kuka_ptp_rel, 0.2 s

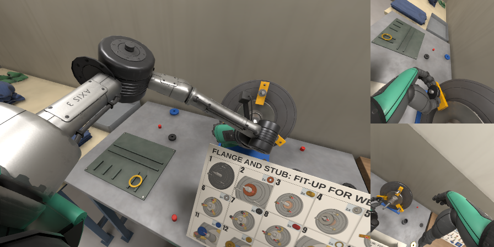R joints 125 36 -72 82 -95 105 -135, 473 -151 594, 0 0 -100, 100 0 0, 96, tips 15 -12 123, 21 106 124, 4 106 125, -13 107 122, -28 104 102. L joints 99 14 -118 95 54 -94 -135, 553 89 182, 89 2 -46, 24 -87 43, 31, tips 17 -24 124, 23 -69 125, 6 -71 125, -10 -42 56, -22 -41 51. Torso joints 368. Base. Head 26 39. Camera 88 37 569, 68 33 -65, 43 -90 -1

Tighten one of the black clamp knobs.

R: PTP_REL {A1 0.00, A2 -0.06, A3 -0.02, A4 -0.06, A5 -0.02, A6 -0.01, A7 0.00}
L: PTP_REL {A1 -0.13, A2 0.41, A3 0.41, A4 0.12, A5 0.09, A6 0.33, A7 0.53}
L: GRIP(29.6)
L: SET_thumb({thumb_x 1.0, thumb_y 19.2, thumb_z 5.0})
L: SET_index({index_x 1.0, index_y -10.0, index_z 2.0})
L: SET_middle({middle_x 0.8, middle_y -10.0, middle_z 3.0})
L: SET_ring({ring_x 0.2, ring_y 1.0, ring_z -0.1})
L: SET_little({little_x -0.1, little_y 1.7, little_z -0.1})
